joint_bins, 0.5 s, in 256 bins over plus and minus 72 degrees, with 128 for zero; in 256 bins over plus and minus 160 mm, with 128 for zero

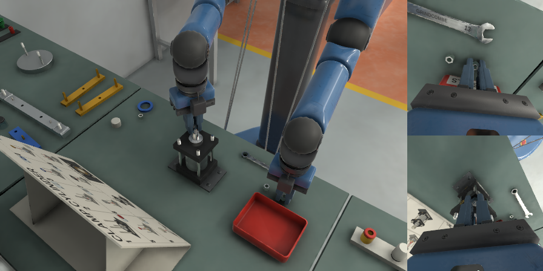R joints -27 23 80 0 -103 -33, 517 10 979, 0 0 -100, -87 49 0, 12. L joints 7 10 78 0 -87 0, 490 269 864, 0 0 -100, -12 99 0, 12. Torso joints 827. Base. Camera 977 389 1599, -54 -41 -74, -59 80 -1

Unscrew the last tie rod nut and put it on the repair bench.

128 128 128 128 128 29 0 128 128 128 128 128 128 74 128 128 128 128
